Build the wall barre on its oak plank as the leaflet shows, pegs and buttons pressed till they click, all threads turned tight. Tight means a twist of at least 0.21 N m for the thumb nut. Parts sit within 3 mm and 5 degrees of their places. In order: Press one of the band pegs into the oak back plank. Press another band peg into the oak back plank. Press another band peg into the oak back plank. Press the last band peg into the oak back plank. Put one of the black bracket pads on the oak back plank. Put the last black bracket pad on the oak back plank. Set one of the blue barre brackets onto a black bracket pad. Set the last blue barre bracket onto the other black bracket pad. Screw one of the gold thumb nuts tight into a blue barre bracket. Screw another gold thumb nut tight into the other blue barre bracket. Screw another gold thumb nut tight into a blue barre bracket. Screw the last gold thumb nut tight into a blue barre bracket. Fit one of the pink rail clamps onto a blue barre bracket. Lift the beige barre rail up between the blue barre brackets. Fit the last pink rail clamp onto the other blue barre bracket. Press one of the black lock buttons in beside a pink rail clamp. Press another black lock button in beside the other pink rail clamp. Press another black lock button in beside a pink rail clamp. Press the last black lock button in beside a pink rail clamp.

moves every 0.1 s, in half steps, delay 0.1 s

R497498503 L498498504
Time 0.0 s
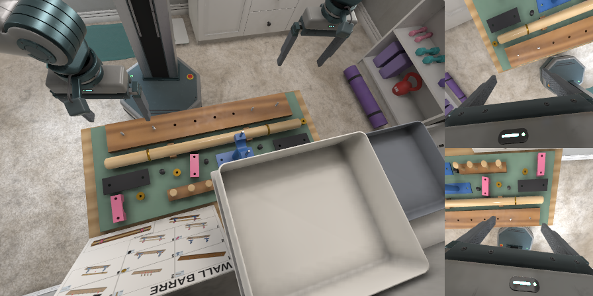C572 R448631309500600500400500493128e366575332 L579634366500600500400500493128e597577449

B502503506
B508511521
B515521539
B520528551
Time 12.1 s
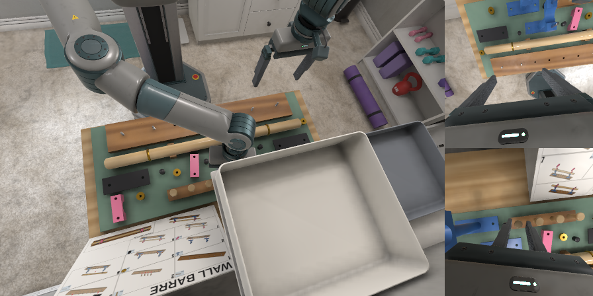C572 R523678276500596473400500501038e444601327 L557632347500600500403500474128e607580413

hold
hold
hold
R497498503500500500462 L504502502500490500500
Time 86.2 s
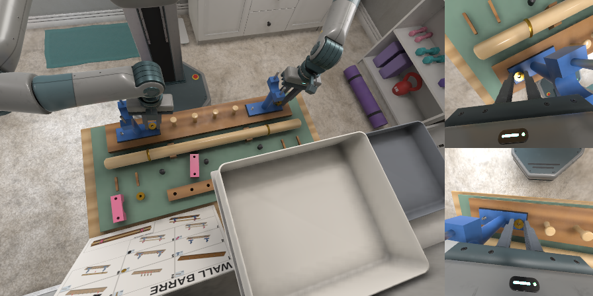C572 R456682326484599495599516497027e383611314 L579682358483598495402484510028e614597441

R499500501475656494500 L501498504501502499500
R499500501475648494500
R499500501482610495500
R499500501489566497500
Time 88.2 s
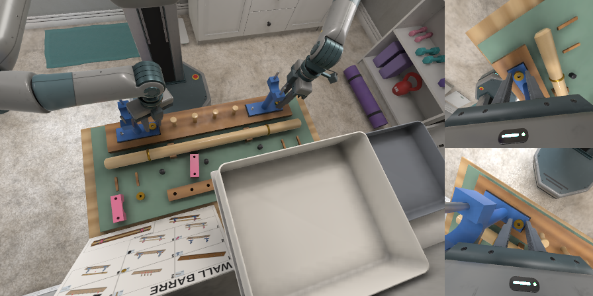C572 R456683326483598495565515575036e384606313 L579682358483598496509497400036e614597441

R499498501527346508500 L499496501524356505500
R499498501525346506500 L497496503524356505500e500494494
R499498501525346506500 L497498503524354505500
R499498501528346507500e503478497 L497498503524354505500
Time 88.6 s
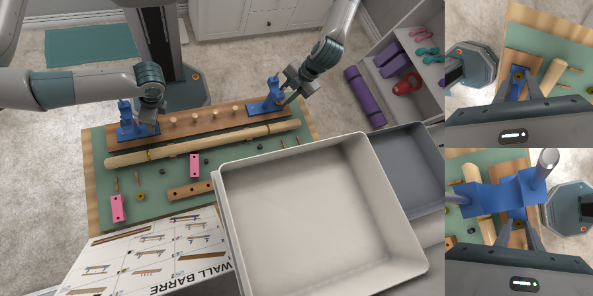C572 R456683326483598495489503599036e385603313 L579682358483599496575510435036e614596441

R499498501528346507500 L497498500524354505500
R497498500527346508500 L497496500524356505500
R499498501525346506500 L497498500525356506500
R499498501525346506500 L499498501525356506500
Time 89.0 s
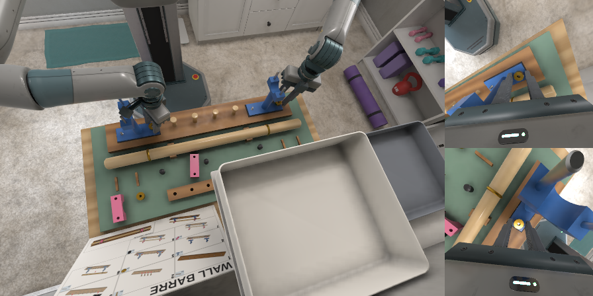C572 R456683326483598495420489560036e385600313 L579682358484599496598517507036e614596440

R497500503527344508500 L499498501525354506500
R499500501527344508500e507482499 L499498501524354505500
R499498501527346508500 L499496501524354505500
R499498501527346508500 L499496501524356505500
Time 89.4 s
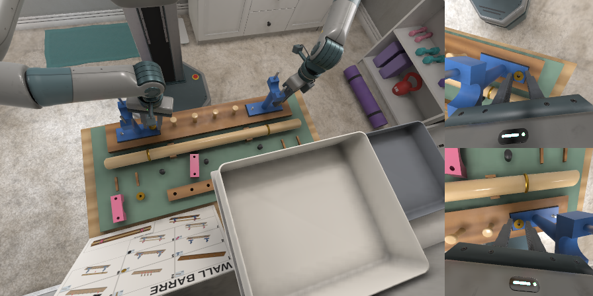C572 R456683326483598495403483481036e386597313 L579682358483598496564514575036e614596440

R496498501527346508500 L497498503524356505500
R497498500527346508500 L499498501524356505500
R497498500527346505500 L497498503524354505500
R499498501525354506500 L499498501524354505500e500496492
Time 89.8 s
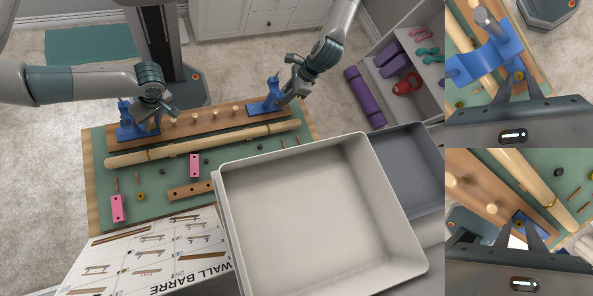C572 R456683326483598495449487415036e386595313 L579682358483599496494503600036e614596441

R497498503518390505500e501488499 L499498501525354506500
L499496501522362506500
R499498501 L499496501518398505500
L499496501510440502500
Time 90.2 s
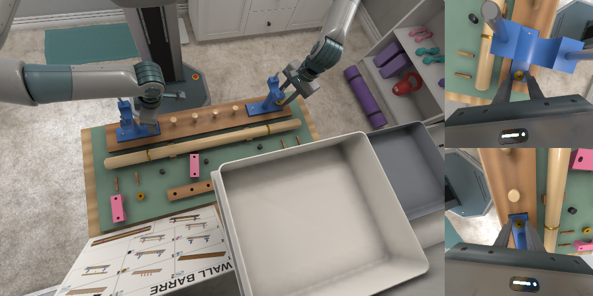C572 R456683326483598495503495400036e387593312 L579682358483599495427491568036e614596441

hold
hold
hold
hold
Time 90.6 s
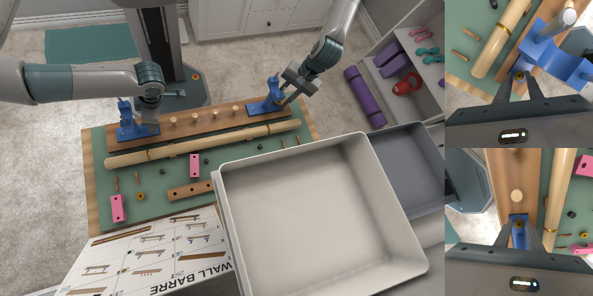C572 R456683326483598495505496400036e387593312 L579682358484599496416489554036e614596441

R499498501500500500489 L497498503500500500489
hold
hold
R499498501499506499500 L499498501500506500500
R499498501492544497500 L499498501493542498500
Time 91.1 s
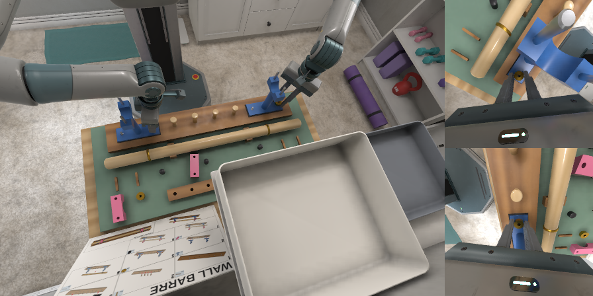C572 R456683326483598495505496400027e387593312 L579682358484599496417489554028e614596441

R499498501485590495500 L499498501486584497500
R499498501478626494500 L499500501479618495500
R499498501476644492500e497512500 L499500501476636495500e499498493
R499498501475650494500 L499498501475642494500
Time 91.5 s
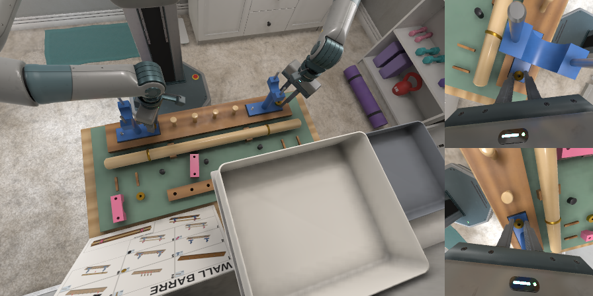C572 R456683326483598495462489408027e386595312 L579682358483598496445494583027e614596441

R497500503473654492500 L497498500475644494500
R497500503473654492500 L496498501475646494500
R497500503473654492500 L497498503475646494500
R499500501473654492500 L497498503475646494500
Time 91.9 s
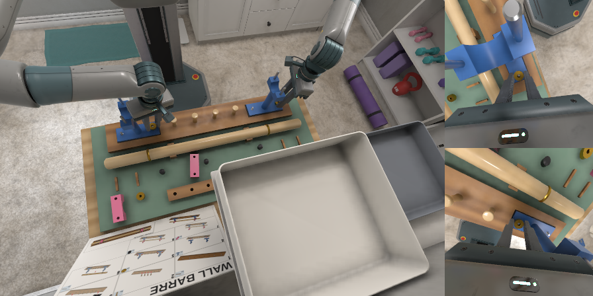C572 R456683326483598495408483466027e385597313 L579682358483598496518507598028e614596440

R499500501475656494500e501518501 L497496503475646494500
R499500501475656494500 L497498503475646494500
R499500501473654492500 L497498503475646494500
R499500501473654492500 L497498503476646495500
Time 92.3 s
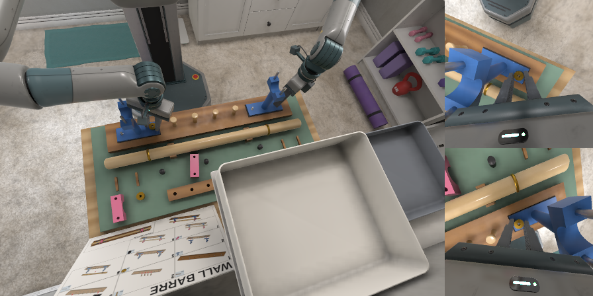C572 R456683326483598496412487546027e385600313 L579682358484599496581516556028e614596440

R499500501473654492500 L499498501476646495500e500500494
R499500501473654492500e499518501 L499498501476646495500
R499498501473654492500 L499498501475646494500
R499498501473654492500 L499498501475646494500
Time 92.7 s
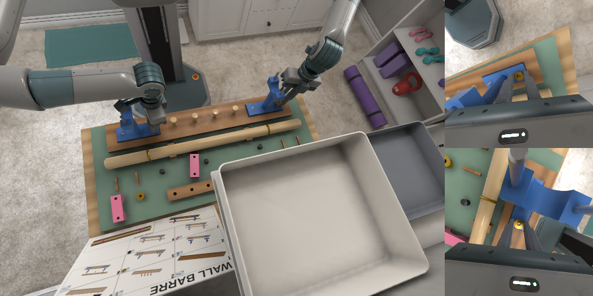C572 R456683326483598495474500596027e385603313 L579682358483599496597516482028e614596440

R499498501473656492500 L500498503475646494500
R497500503473656492500 L500498503475646494500
R497500503473654492500 L500498503475644494500e500498497
R497500503473654495500 L499498501475644494500
